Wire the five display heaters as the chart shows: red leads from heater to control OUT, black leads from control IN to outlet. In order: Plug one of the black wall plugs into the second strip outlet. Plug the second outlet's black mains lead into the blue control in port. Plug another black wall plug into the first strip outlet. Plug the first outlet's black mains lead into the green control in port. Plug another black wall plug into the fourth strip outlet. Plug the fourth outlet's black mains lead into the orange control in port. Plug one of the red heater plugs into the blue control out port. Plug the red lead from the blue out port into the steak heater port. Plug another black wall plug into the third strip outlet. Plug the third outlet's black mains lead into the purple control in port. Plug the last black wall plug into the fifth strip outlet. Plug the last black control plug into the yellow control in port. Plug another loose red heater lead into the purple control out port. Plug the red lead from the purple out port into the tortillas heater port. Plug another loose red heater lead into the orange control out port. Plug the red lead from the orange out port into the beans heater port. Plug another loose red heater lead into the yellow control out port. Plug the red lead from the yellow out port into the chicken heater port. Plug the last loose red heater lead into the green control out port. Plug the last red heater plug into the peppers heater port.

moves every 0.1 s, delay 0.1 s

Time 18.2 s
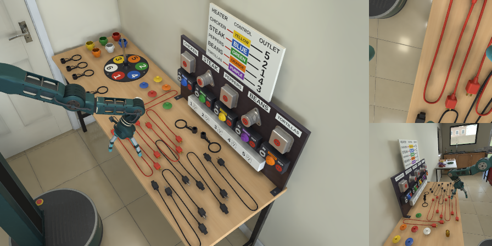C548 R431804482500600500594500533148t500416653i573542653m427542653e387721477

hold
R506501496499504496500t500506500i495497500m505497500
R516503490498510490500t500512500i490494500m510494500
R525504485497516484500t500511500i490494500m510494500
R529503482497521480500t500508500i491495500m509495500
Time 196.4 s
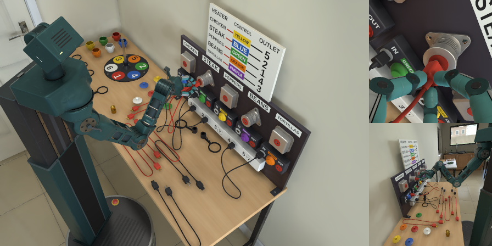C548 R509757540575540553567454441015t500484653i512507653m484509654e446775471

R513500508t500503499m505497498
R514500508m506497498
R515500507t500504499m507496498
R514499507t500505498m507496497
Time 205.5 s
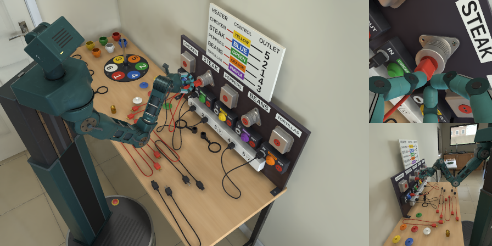C548 R505749537575540553566454441010t500484651i510506649m488507650e448773473

Rt500490501i512507502m489506502
hold
Ri504502501
R499499497500502501500t500499500m498501500
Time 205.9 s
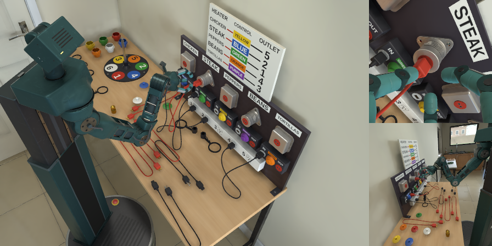C548 R504747536575540553566454441037t500473652i523513652m477513652e448773473

R498501484503509504500
R497505469505516506500
R498513458505523509500
R500522454505527512500
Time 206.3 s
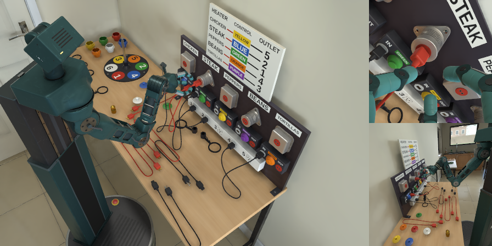C548 R504748530579542545561460432039t500472652i524514652m476514652e446775471

R502530455504529514500
R504536458502529514500
R505541461501529513500
R505543462501530512500
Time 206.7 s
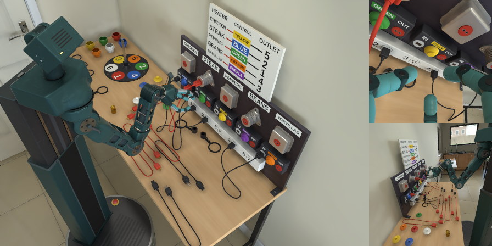C548 R505760509582556514534474410039t500472652i524514652m476514652e439781465

R504545462500530511500
R503545463499529509500
R502546463498528506500
R500546463497528504500
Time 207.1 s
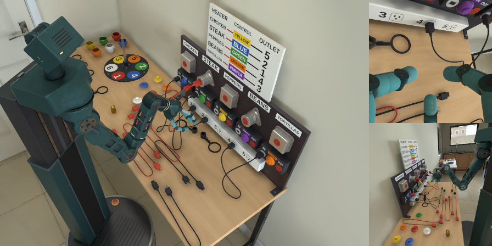C548 R506782490568569477491476403039t500472652i524514652m476514652e430787457

R499547462495526502500
R497547463494524499500
R495548464491521497500
R494547466488516496500
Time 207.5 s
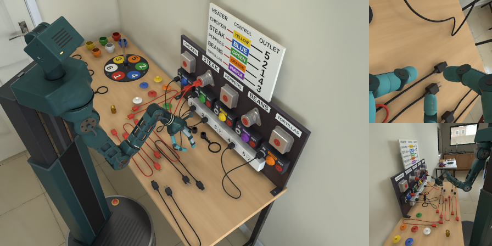C548 R506800475555568451460470413039t500472652i524514652m476514652e424790451

R494541474487509496500
R494532482488504496500
R496517491
hold
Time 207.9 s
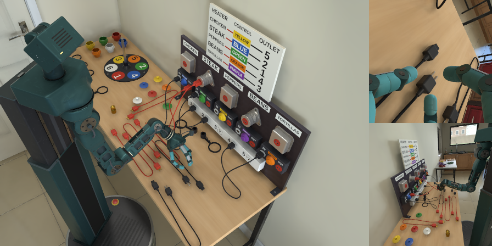C548 R503817463549555432445459428039t500472652i524514652m476514652e417792446

R500500500
hold
R500500499
R499503491499501500500
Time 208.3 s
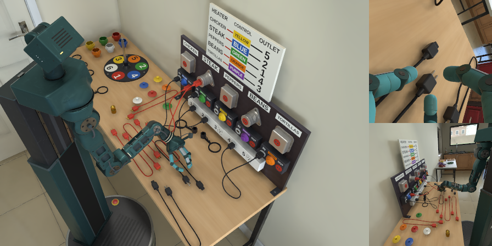C548 R503818462549554431445458428039t500472652i524514652m476514652e416792445

R498506481499503500500
R497508476499504500500
R497509478500503500500
R498515486500502500500
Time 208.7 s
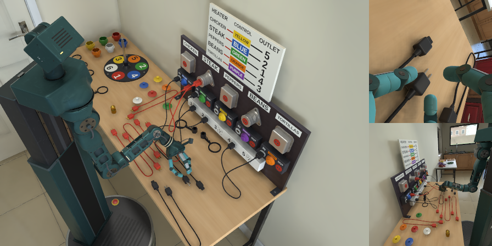C548 R502821453546553429441457431039t500472652i524514652m476514652e413792442

R499520495
R500517500
R501511501
hold
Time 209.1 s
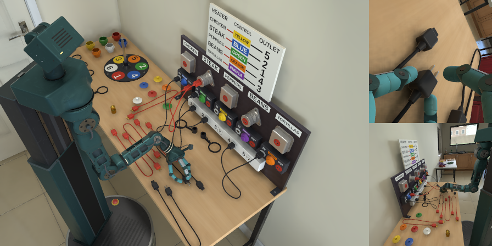C548 R502828452545553428441457432039t500472652i524514652m476514652e412792441

R500501500
Rt500501501i498499500m501499501
Rt500503501i496498500m503498501
Rt500504500m504498500
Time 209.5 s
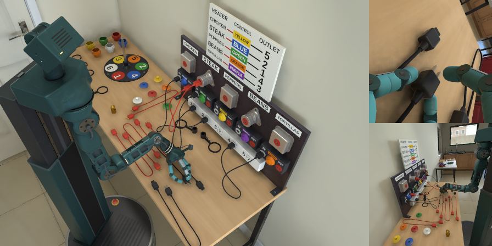C548 R501828452545553428441457431036t500474652i522513652m477513653e413792441

Rt500505500i496498500m505497500
Rt500505500i496498500m505497500
Rt500499500i496498500m501500500
Rt500499499i496497500
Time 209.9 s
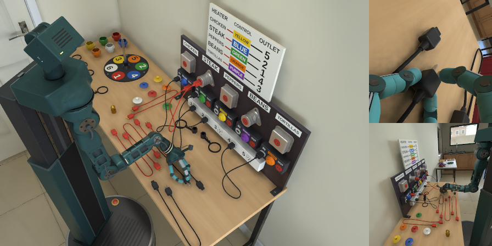C548 R501829452545553428441457431028t500478653i518511652m480512653e412792441

R500500500i496497500
Ri496497500
Ri495497500
Rt500499501i495497500
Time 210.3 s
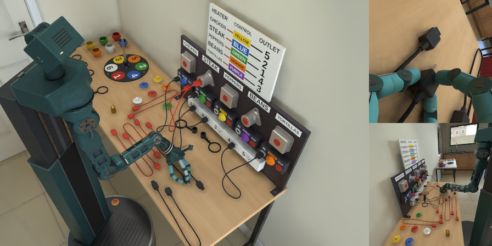C548 R501829452545553428441457431026t500476652i514508653m479512653e412792441

Ri495497500
Rt500503499i495497497m506497498
Rt500510496i488493492m513492494
Rt500515493i482489487m520488489
hold
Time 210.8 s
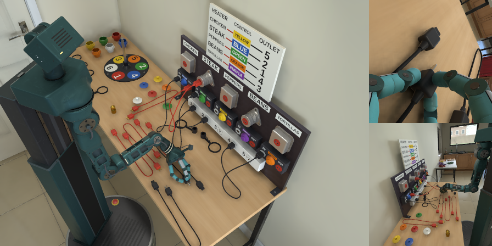C548 R502828452545553428441457432020t500478652i510506652m482510652e412792441

R500500500t500516493i481489487m520488488
R500497500t500518491i480488485m523487486
R500492500t500520490i478487484m525486484
R500486500t500517492i483490488m522487487
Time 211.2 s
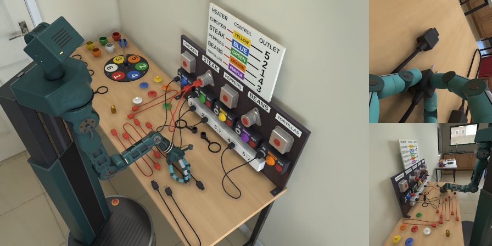C548 R501827452545553428441457431016t500478651i506504650m482510652e412792441

R500483500t500513494i490494493m518490490
R500488500i490494494
Rt500514494i490494494m518489490
Rm518489490
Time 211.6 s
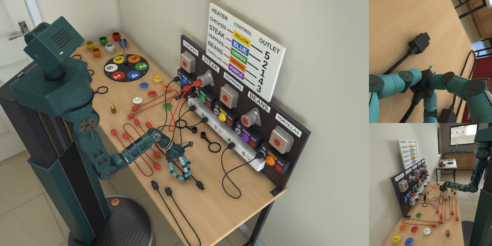C548 R501822452545553428441458431016t500478652i506504650m482510652e413792441

hold
R502499501499499500500t500515493m519488489
R508491508498492500500i489493493m519487488
R516482516496484499500t500516493m519487488
R522475522495477498500i489493493m519487488
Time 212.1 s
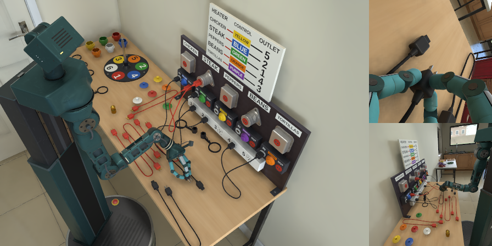C548 R504820454551551431446456428016t500478652i506504650m482510652e413792442

R526473525494474498500i489493493m519487488
R525476527495473498500t500517492i488493492m520486487
R523482528496473498500t500516493i490493494m519486488
R521488527497473500500m519486488
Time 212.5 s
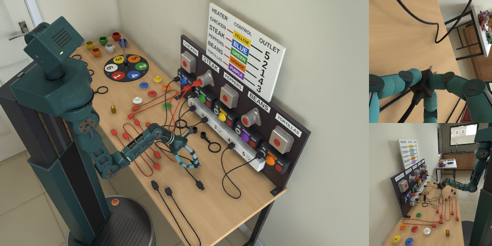C548 R515809466575545451475451416016t500478652i506504650m482510652e415792443

R519492527498473501500i490494494m519486488
R517495527500473501500t500517492i489493493m520485487
R516497527501473501500i489493493m520485487
R515498526502473500500i489493493m520485487
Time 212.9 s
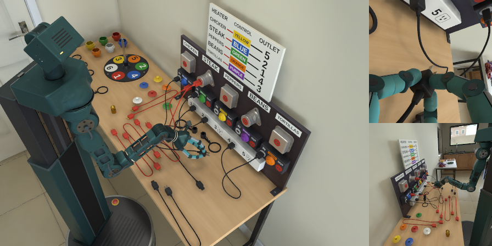C548 R523806479588545483509450414016t500478652i506504650m482510652e420791443

R515498526503473500500i489493493m520485486
R519500526504473499500i490493493m520484486
R522503527504474498500i490493493m520484486
R521509531504474497500t500520490i487491491m522483484
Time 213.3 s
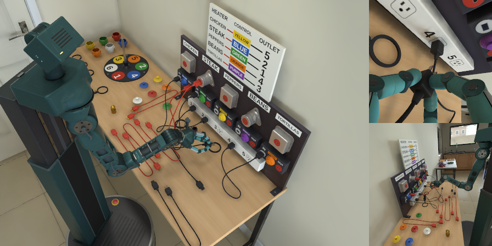C548 R531806491588544520541453422016t500478652i506504650m483510651e429789444

R517513535504475497500t500522488i485490489m525481482
R509516533502480497500t500523487i484489488m526481480
R502515528501485498500i484489489m526480481
R498509516500492499500i484490489m526480480
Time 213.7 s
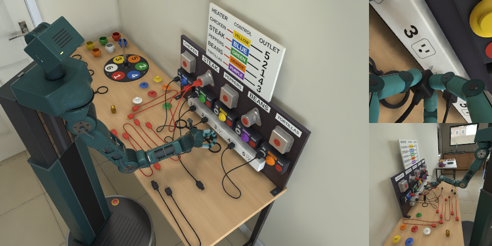C548 R536812505578539548562454437016t500478651i506503650m483510651e440785447

R499502505i484490489m526480480
R499500500500499500500t499520490i487491492m523481483
Rt499516492i493495495m518484487
Ri493495496m518484487
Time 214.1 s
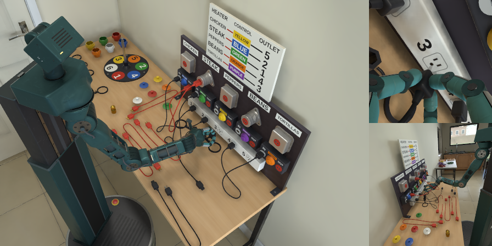C548 R536813508576538552565454440016t500478651i506503650m483510651e440785447

R501500500t499516492i493495496m518483487
R503500502502500499500t499517492i493495496m518483487
R506500503504499497500t499517492i493495496m518483487
R506500503t499517492i493495496m518483487
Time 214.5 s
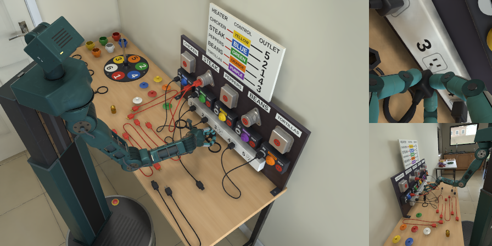C548 R537813509576536553565454439016t500478651i506504650m483510651e441785447

R505500503t499517492i493495496m519483487
R505500504t499517492i494495496m519483487
R506500504i494495496m519483486
R508500506i494495496m519483486
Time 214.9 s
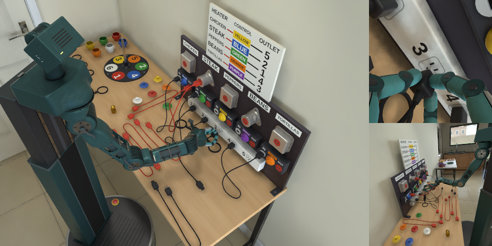C548 R539813510576534554564454439016t500478651i506504650m483510651e443784448

R509500506i494495496m519483486
R506500504t499518491i493494496m520482486
Rt499521489i491493494m522481483
R503500502t499523487i488491492m525479480
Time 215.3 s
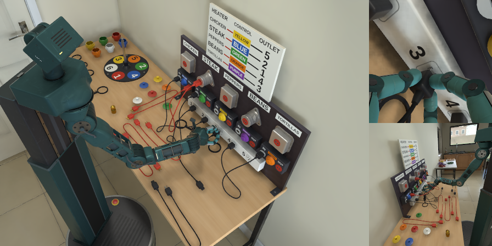C548 R541813512576535555564454439016t500478651i506504650m483510651e446782449

R503500502t499524487i487491491m526479479
Rt499523487i487491492m526479479
Rt499517491i490493494m521485486
R502500500t500506497i497498498m507494496
R501500500t500499500i501500500m499500500
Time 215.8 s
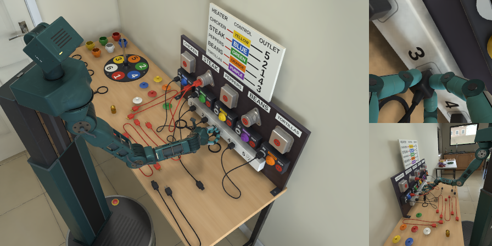C548 R541813512576535554564454439016t500477651i506504650m482510651e446782450

R500501500t500499500i501501500
Rt500499500i502501500m499501500
Rt500499500i502501500m499501500
Rt500497500i503502500m497501500
Ri503502500
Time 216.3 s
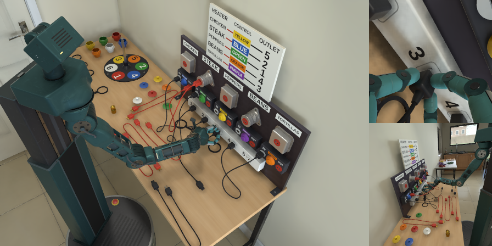C548 R541813512576534554564454439022t500475651i508505650m480512652e446782449

hold
Ri508505501
R498500498t500501501i511506502m499500501
R490502492498500502500i510506502
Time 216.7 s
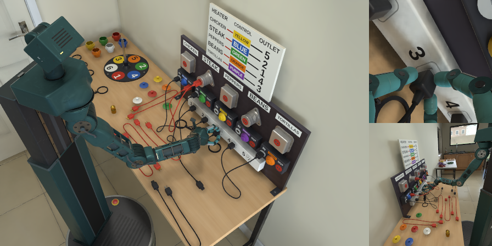C548 R541813512576534554564454439029t500473651i514508650m478513652e446782449

R482505487496500503500t500500501i505503502m501500501
R485504491497500503500t500501500i499500500m502499500
Rt500504499i494496498m506497498
Rt500502500i501500500m501500500
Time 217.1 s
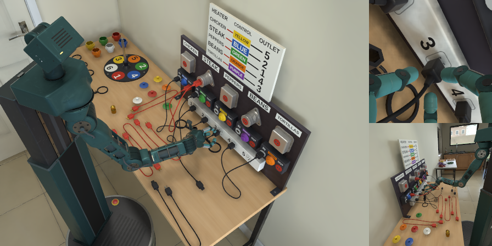C548 R536815508575539553566454440030t500475652i519511652m480512652e441785448

hold
R501500500t500504501i498499501m503498501
Rt500510500i493496500m508495500
Rt500502499i497498499m503498499
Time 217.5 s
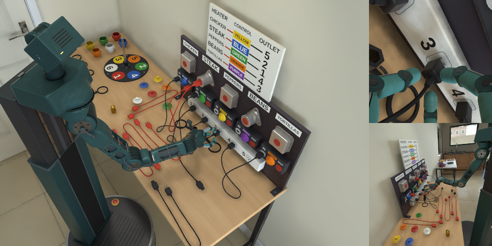C548 R536815508575539553566454440023t500480653i517510652m483510653e441785448

Rt500506498i492496497m508495497
Rt500504500i497498500m503498500
Rt500503501m502499501
Rt500499501i502501501m499501501
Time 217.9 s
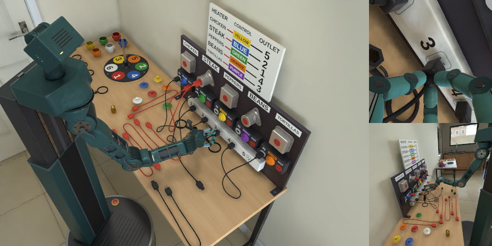C548 R536815508575539553566454440012t500485652i512507651m488507652e441785448

Rt500503499i496498499m505497498
Rt500507496i492495496m509495495
Rt500507497
R503500502t500505498i494497497m505497497
R508500506
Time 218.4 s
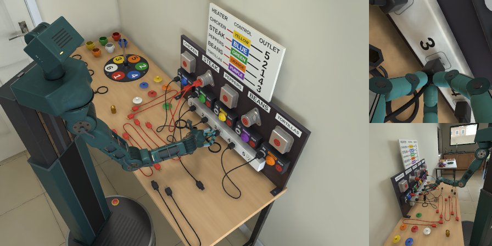C548 R536815508575539553566454440008t500486652i511506651m491505651e442785448

R511499508i494497497m506497497
R512500509t500506497i495497498m507496497
R513501510t500507497i494496497m508495496
R513502510
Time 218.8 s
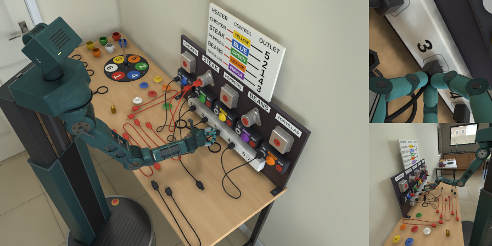C548 R538814509575540553566455440006t500487651i509505649m491505650e444783449

R513502509
R511501508
hold
R511500508
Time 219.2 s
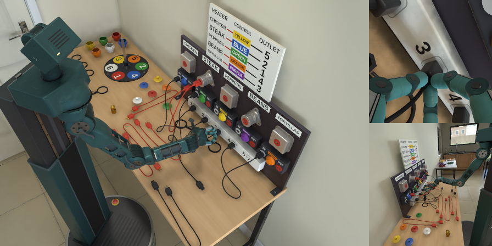C548 R538814510575540553566455440006t500487651i509505649m491505650e445783449

R510500507
R508501506
R507502505
R507502505500499499500
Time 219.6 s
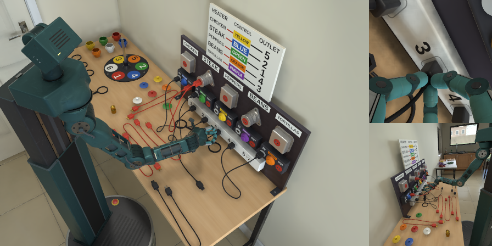C548 R538814510575540553566455440006t500487651i508505649m491505650e445783449

hold
hold
R502500502t500505498i495497498m506497498
R498497498500500500500t500502499i498499499m502499499
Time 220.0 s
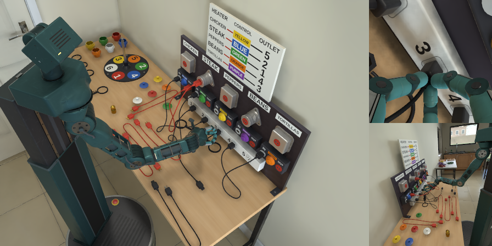C548 R538814510575540553567454441006t500487651i509505649m491505650e445783449

R494491495t500499500i501501500m500500499
R490485492t500498500i503502501m499501499
R487479490t500495501i506503502m496502501
R486480491t500490501i511506502m490506502
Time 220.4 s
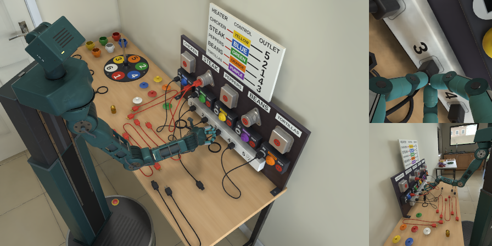C548 R536809508575540553567454441007t500486651i509505649m490506650e441785447

R492488495t500487501i514508502m487507502
Rm489506502
R501500500i507504501
hold
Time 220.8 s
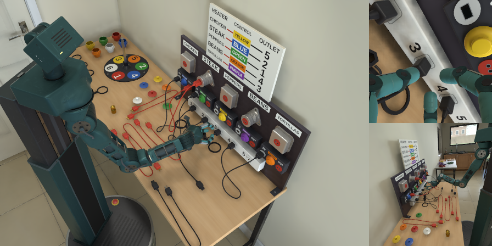C548 R533805506575540553567454441033t500474652i521512652m479512652e439786446

Rm498501500
hold
R501497492499504502500
R502493477497510505500
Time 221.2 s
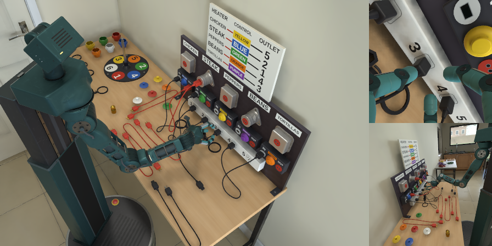C548 R533805505575540553566454441039t500472652i524514652m476514652e439786446

R501494466494517508500
R498500463492523511500
R496506466491527512500
R494510471492529511500
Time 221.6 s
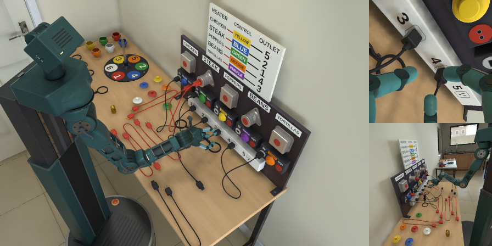C548 R533804491580554527554456428039t500472652i524514652m475514652e436787446

R492512474493530510500
R490512476495530508500
R488511477496531506500
R487511477497532504500
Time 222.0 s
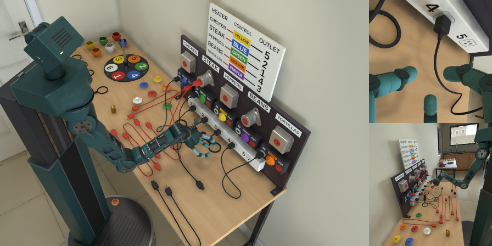C548 R529809478575565487525454415039t500472652i524514652m475514652e433788448

R486510477499532501500
R486509477500532498500
R487509476500531495500
R488511474500530491500
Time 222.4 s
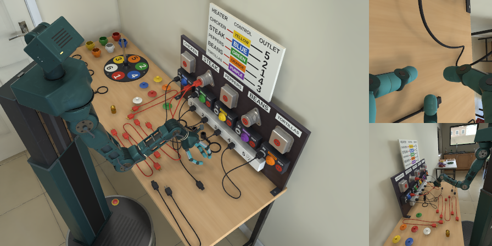C548 R524813469562566457489453412039t500472652i524514652m475514652e431788449

R491512474500527490500
R496512476500521491500
R500509483500513493500
R501505492
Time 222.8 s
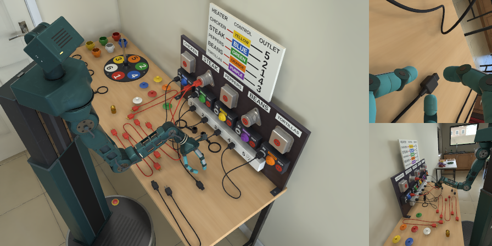C548 R520817457549559436451457424039t500472652i524514652m475514652e427789449

R500501498
R500500500500500500500
hold
R500499500
